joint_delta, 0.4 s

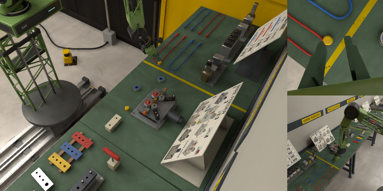R joints -16 58 115 -33 -26 7, 840 282 71, 39 36 -85, 67 -74 0, 33. Torso joints 870. Base. Camera 1310 -701 1040, -32 55 -77, 86 51 1

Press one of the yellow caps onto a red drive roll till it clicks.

R478513506564486471500 B500500500
